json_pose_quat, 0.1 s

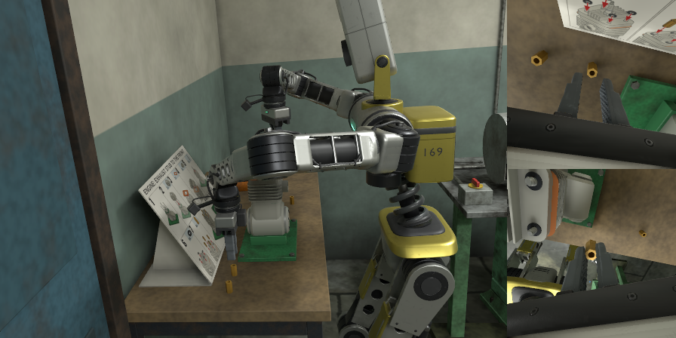R 326 -154 264, 0 0 -100, 44 -90 0, 13. L 439 149 67, 0 0 -100, 0 -100 0, 25. Base. Camera 234 1195 616, 12 -95 -30, -99 -10 -8
{"right": {"position": [0.326, -0.154, 0.264], "rotation": [0.001, 0.975, 0.223, -0.001], "gripper": 0.013}, "left": {"position": [0.439, 0.149, 0.067], "rotation": [0.000, -1.000, 0.001, 0.002], "gripper": 0.025}, "base": [0.000, 0.000, 0.000]}

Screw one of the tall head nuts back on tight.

{"right": {"position": [0.328, -0.119, 0.304], "rotation": [0.000, 0.962, 0.274, -0.001], "gripper": 0.007}, "left": {"position": [0.438, 0.149, 0.067], "rotation": [0.000, -1.000, 0.000, 0.001]}}
